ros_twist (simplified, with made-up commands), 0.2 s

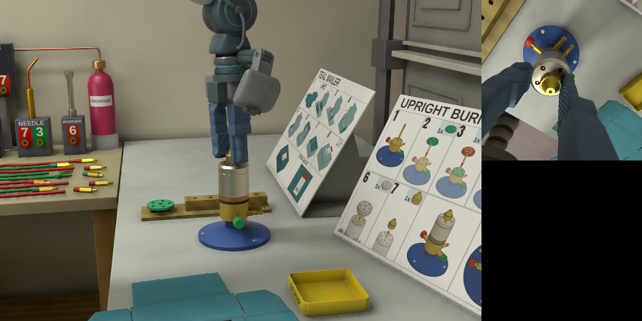R 635 -150 157, 0 -8 -100, 5 -100 8, 38. Base. Camera 97 -1012 427, 52 82 -26, 84 -54 -1

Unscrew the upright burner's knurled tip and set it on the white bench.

twist: {linear: {x: -0.002, y: 0.003, z: 0.002}, angular: {x: -0.03, y: -0.02, z: -0.01}}
gripper: {position: 0.000}
cmd_vel: {linear: {x: 0.000, y: 0.000}, angular: {z: 0.00}}
